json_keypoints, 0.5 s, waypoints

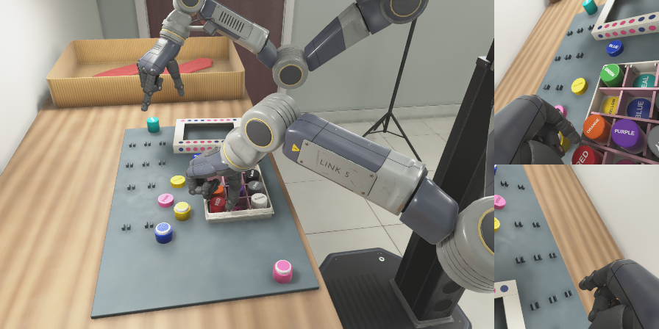R 642 -217 111, 0 0 -100, 77 64 0, 70, tips 15 -12 123, 15 102 125, 6 43 74, -9 40 66, -21 39 59. L 543 104 52, 0 0 -100, -71 71 0, 24, tips 15 -20 124, 15 -74 125, 7 -44 74, -10 -41 66, -22 -40 59. Base. Camera 591 648 513, -15 -80 -57, -99 17 3
{"right": {"points": [641.3, -217.9, 230.8, 607.2, -246.2, 110.6, 675.9, -188.8, 111.0], "thumb": [14.7, -11.9, 123.1], "index": [15.2, 101.9, 125.0], "middle": [6.2, 43.4, 74.3], "ring": [-9.5, 40.4, 66.3], "little": [-21.1, 38.7, 59.4]}, "left": {"points": [542.8, 104.1, 172.3, 527.4, 119.5, 52.3, 558.1, 88.6, 52.3], "thumb": [15.0, -20.1, 124.2], "index": [14.6, -73.7, 125.4], "middle": [6.5, -43.7, 73.8], "ring": [-9.8, -40.7, 66.2], "little": [-21.8, -39.7, 59.0]}, "base": [0.0, 0.0, 0.000]}

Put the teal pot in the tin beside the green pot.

{"right": {"points": [656.7, -231.0, 216.7, 635.7, -249.4, 96.7, 677.1, -211.9, 96.7], "thumb": [14.9, 14.7, 124.6], "index": [15.0, 77.7, 125.3], "middle": [6.1, 43.4, 73.8], "ring": [-9.5, 40.6, 66.4], "little": [-20.9, 38.7, 59.4]}, "left": {"points": [549.4, 140.6, 230.5, 533.7, 155.8, 110.5, 565.0, 125.3, 110.5], "thumb": [15.1, -19.9, 124.2], "index": [14.6, -73.2, 125.4], "middle": [6.5, -43.8, 73.8], "ring": [-9.8, -40.7, 65.8], "little": [-20.9, -38.9, 59.6]}, "base": [-0.2, -0.1, 0.000]}
